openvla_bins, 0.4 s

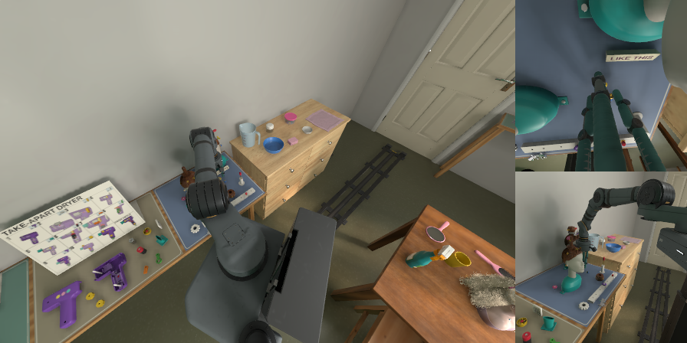R -263 33 1157, 0 61 79, 15 -78 61, 45. Base. Camera 978, 0 -61 -79

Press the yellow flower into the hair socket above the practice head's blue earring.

128 137 139 128 128 128 89 128 128 128
